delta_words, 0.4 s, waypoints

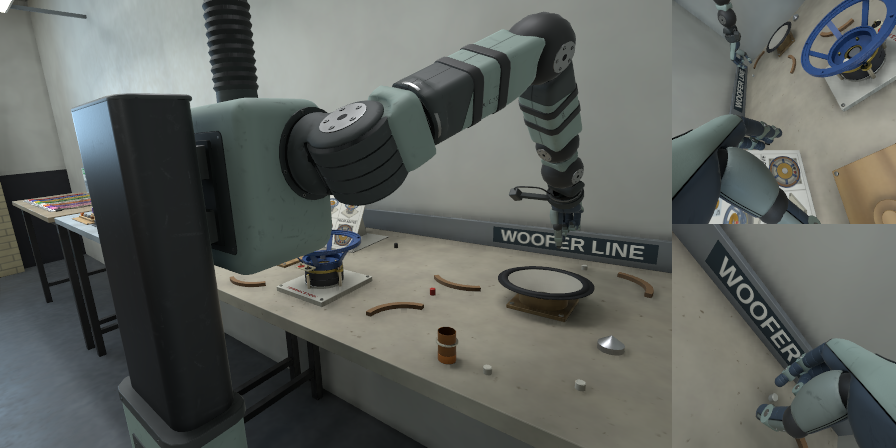R 486 272 829, 4 100 4, 65 -6 76, 13, tips 12 21 104, 12 58 106, 6 36 62, -8 34 55. L -134 178 1081, 1 100 1, -92 1 39, 81, tips 13 18 100, 17 -93 103, 3 -97 101, -11 -97 98. Base. Camera 351, -2 23 97, 100 7 0

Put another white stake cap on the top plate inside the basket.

R right 71 down 38 near 3 cw 18 open 1t500500500i500500500m500500500r500500500 L right 0t500500500i501497498m500501500r500499500 B500500500
